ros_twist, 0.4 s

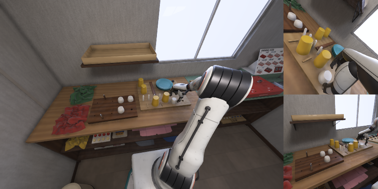R 592 -254 936, 3 1 -100, 94 34 3, 47, tips 22 20 177, 21 113 178, 9 62 105, -14 57 94, -30 56 84. Base. Head -8 45. Camera 22 144 1590, 70 -10 -70, -14 -99 0

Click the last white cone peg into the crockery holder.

twist: {linear: {x: 0.002, y: -0.002, z: -0.068}, angular: {x: 0.00, y: 0.00, z: -0.01}}
gripper: {position: 0.036}
thumb: {thumb_x: 0.000, thumb_y: 0.009, thumb_z: 0.000}
index: {index_x: 0.000, index_y: -0.013, index_z: 0.000}
middle: {middle_x: 0.000, middle_y: 0.000, middle_z: 0.000}
ring: {ring_x: 0.000, ring_y: 0.000, ring_z: 0.000}
little: {little_x: 0.000, little_y: 0.000, little_z: 0.000}
cmd_vel: {linear: {x: 0.000, y: 0.000}, angular: {z: 0.000}}
head: {pan: 0.00, tilt: 0.00}
